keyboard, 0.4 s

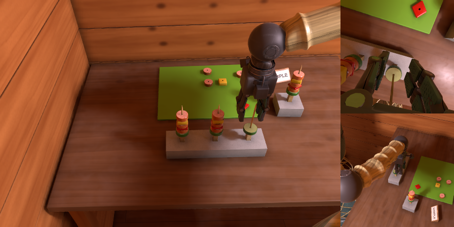R 212 599 579, 0 100 0, 100 0 0, 43. Base. Camera 725, -3 72 69, 100 4 0

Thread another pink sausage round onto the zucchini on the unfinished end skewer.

> a17 r1 w83
